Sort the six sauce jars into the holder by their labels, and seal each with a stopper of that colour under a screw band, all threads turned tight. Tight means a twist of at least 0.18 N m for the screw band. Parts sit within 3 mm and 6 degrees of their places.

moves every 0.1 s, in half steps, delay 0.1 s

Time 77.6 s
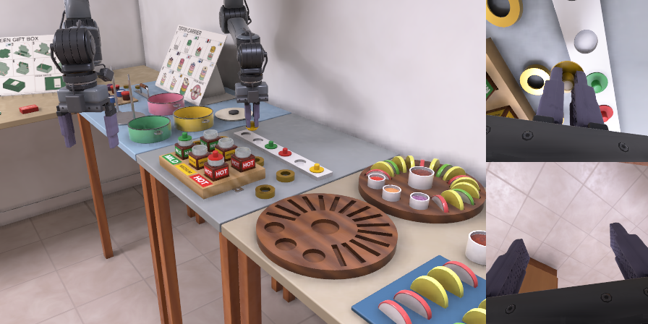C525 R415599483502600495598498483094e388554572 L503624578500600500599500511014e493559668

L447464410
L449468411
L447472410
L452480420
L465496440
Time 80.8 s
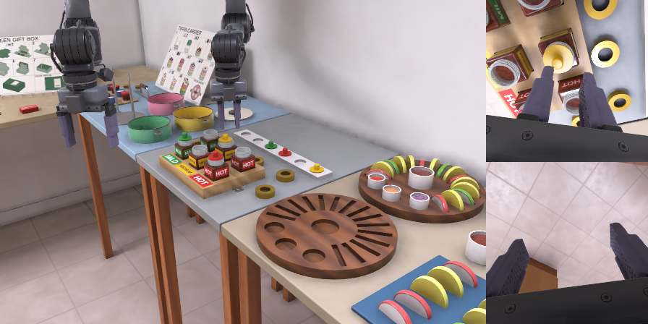C525 R415599483502600495598498483094e388554572 L493613547500600500599500511032e494561638

L591518477
L594530477
L592536475
L592536475
L592534475
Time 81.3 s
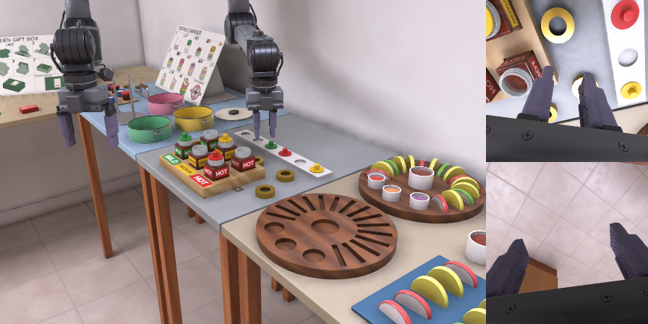C525 R415599483502600495598498483094e388554572 L518621541499600500599501511032e499559628

L592534475
L594534477
L592534475
L582532478
L566524484
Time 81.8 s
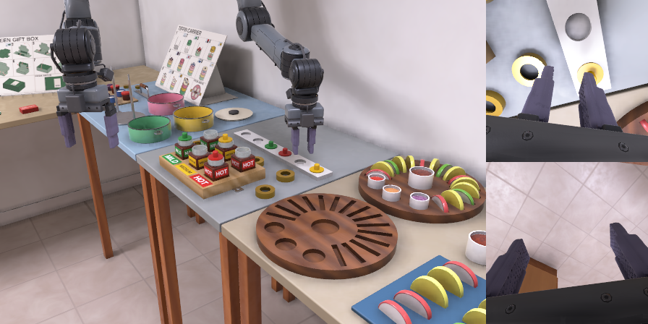C525 R415599483502600495598497483094e388554572 L543631534499600501599500511032e511554615

L541516491
L516506495
L501500498
hold
hold
